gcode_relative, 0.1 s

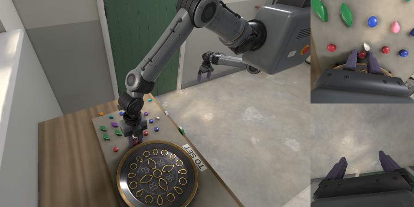R 528 -81 577, 0 0 -100, 0 100 0, 94. L -7 773 810, 0 0 -100, -1 -100 0, 31. Base. Camera -474 922 1410, 68 -36 -64, -47 -88 -1

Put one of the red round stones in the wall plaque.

T2 G91 G1 X0.0 Y0.0 Z0.0 A0.0 B0.0 C0.0 S17.4
